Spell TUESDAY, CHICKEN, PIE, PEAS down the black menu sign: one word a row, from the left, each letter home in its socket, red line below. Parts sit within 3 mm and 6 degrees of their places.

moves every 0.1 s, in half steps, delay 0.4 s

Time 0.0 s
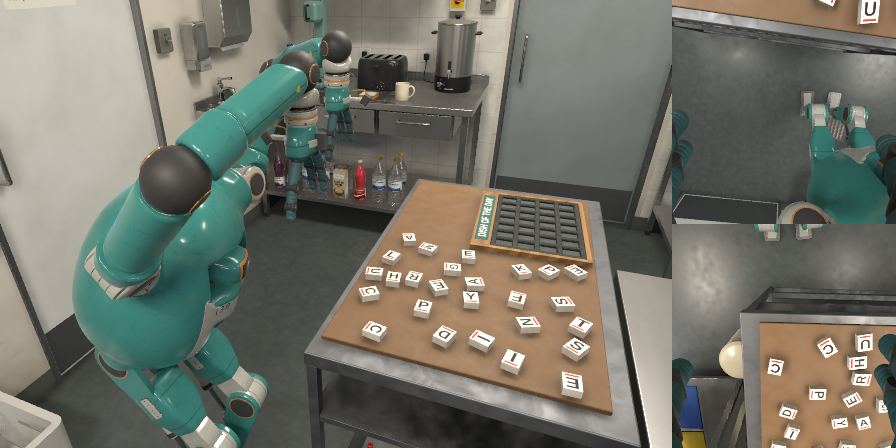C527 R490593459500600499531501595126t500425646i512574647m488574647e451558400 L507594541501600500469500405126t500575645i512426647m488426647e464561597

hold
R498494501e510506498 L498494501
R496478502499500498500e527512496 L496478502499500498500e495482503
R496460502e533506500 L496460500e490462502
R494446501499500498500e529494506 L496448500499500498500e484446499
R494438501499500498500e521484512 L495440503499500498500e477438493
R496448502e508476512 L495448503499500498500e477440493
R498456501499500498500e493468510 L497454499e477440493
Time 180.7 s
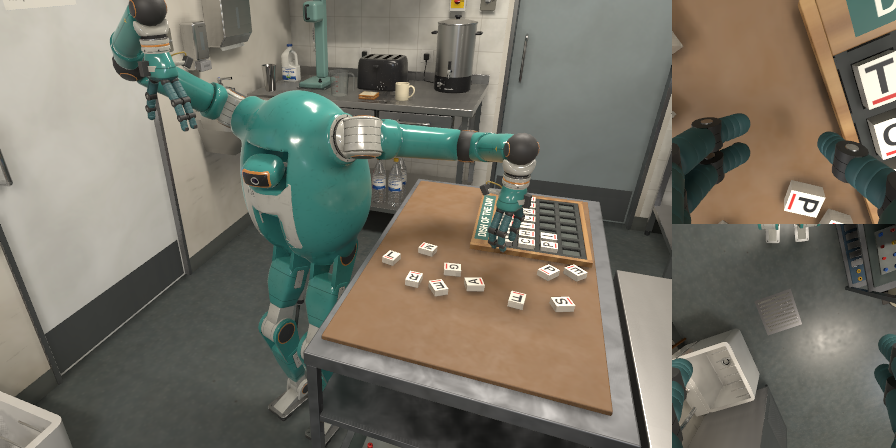C527 R408570524500600500578501437126t500425646i512574647m488574647e371547578 L604646503500600500577500564048t500533646i512468647m488468647e600610574

L399510439500536500500
L414522447501530502500
L438526461499522503500
L460522475498516501500
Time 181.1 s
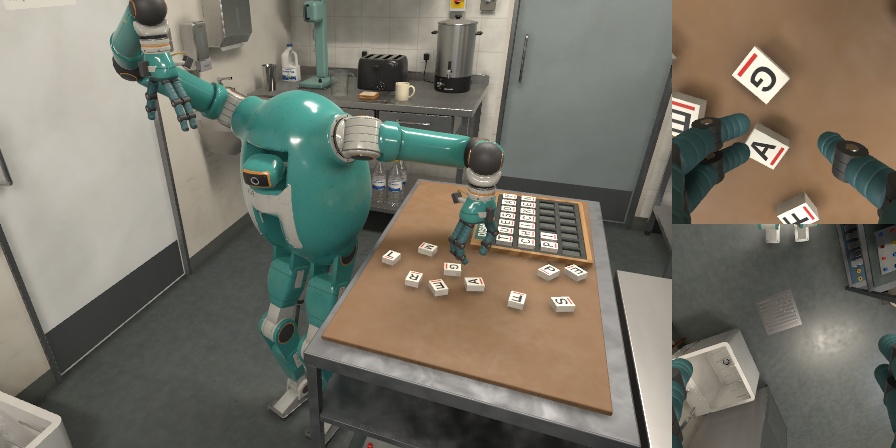C527 R408570524500600500578501437126t500425646i512574647m488574647e371547578 L580646488500600500593500538048t500533646i512468647m488468647e602610555

L480512490
L492504497
hold
hold
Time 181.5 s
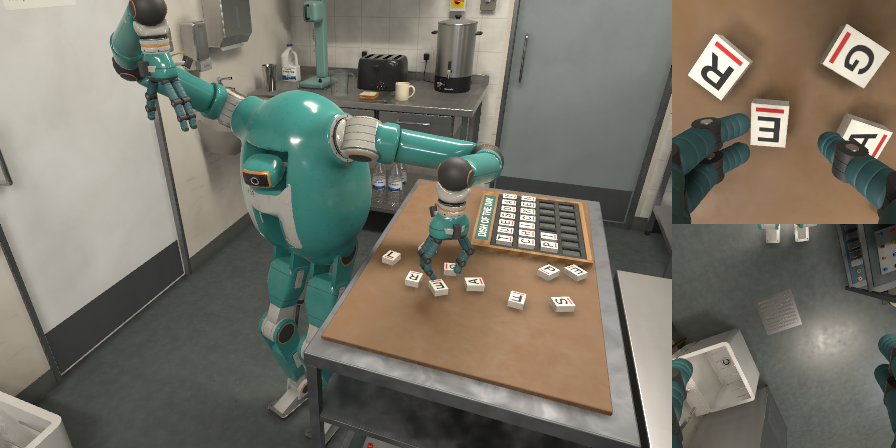C527 R408570524500600500578501437126t500425646i512574647m488574647e371547578 L565651479500600500598500521048t500533646i512468647m488468647e601609542

L500522500t500495500i500504500m500504500
L498542501t500494500i500510500m500511500
L498536501t500494500i500505500m500506500
L500520500t500494500i500505500m500505500
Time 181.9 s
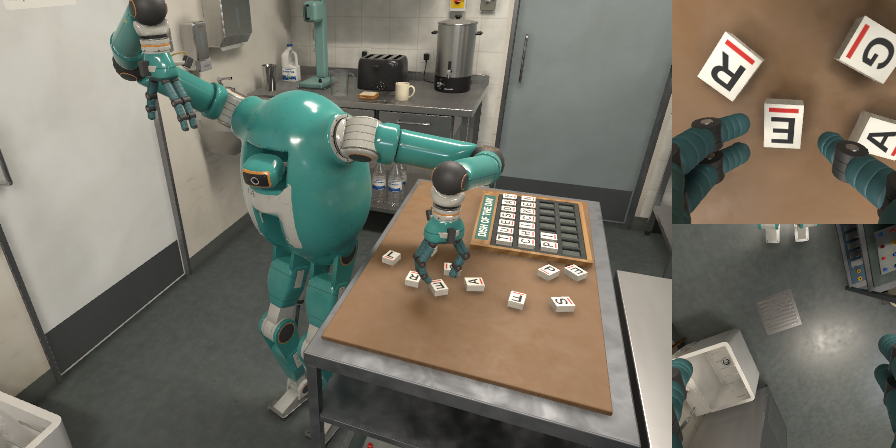C527 R408570524500600500578501437126t500425646i512574647m488574647e371547578 L564651478500600500598500520048t500533646i512468647m488468647e601609541

Lt500496499
L500502500t500489497i500509498m500508498
Lt500497499i500502499m500502499
Lt500494499i500504499m500505499
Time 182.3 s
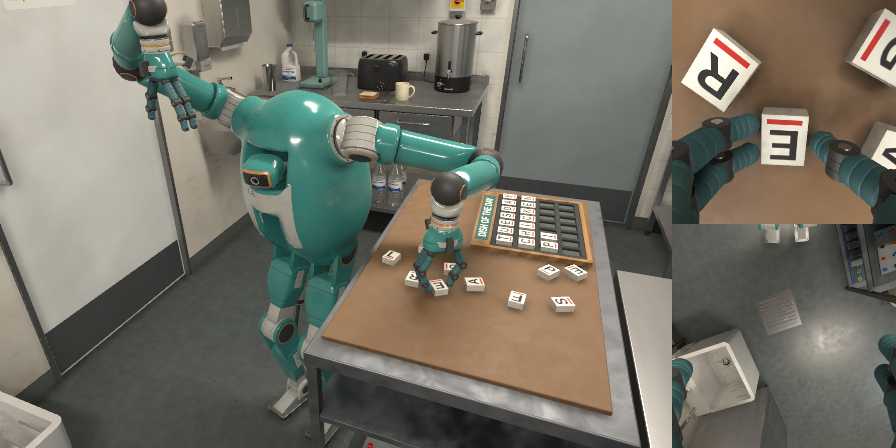C527 R408570524500600500578501437126t500425646i512574647m488574647e371547578 L564658478500600500598500520034t500526646i512475647m488475647e601612542

Lt500490497i500508498m500508498
L500498500501502502500t500489497
L500490500m500508498
L503480501t500490497m500507498
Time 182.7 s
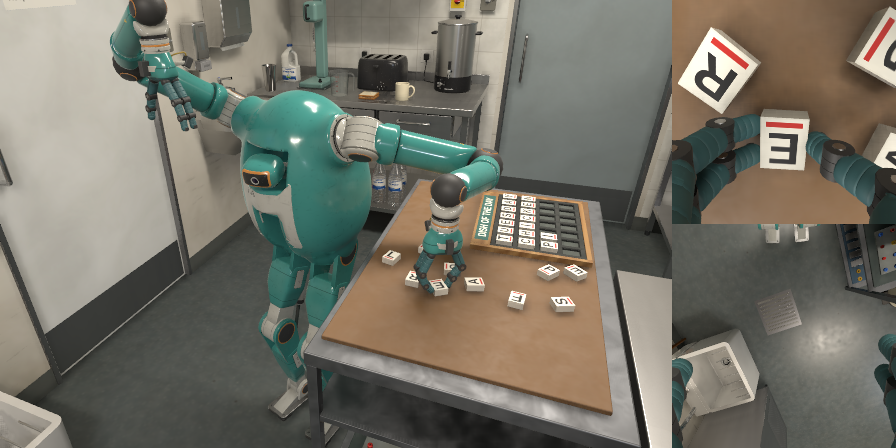C527 R408570524500600500578501437126t500425646i512574647m488574647e371547578 L564659478500600500598500520029t500523645i512477646m488477646e601612542

L511472508499506498500t500492497i500507498
L525466515499516498500t500492498i500506499m500506499
L543466526500528500500t500493498
L561468536500540500500i500505499m500505499
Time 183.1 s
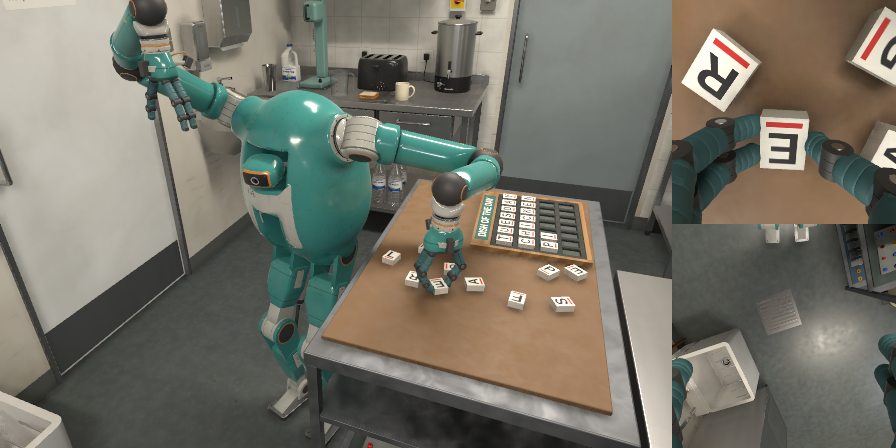C527 R408570524500600500578501437126t500425646i512574647m488574647e371547578 L564656478499600500598501519027t500522645i512478646m488478646e601611542

L579474547500552500500t500494498
L592478556500562500500
L601482561499568498500t500495499i500504499m500504499
L606486566497572499500
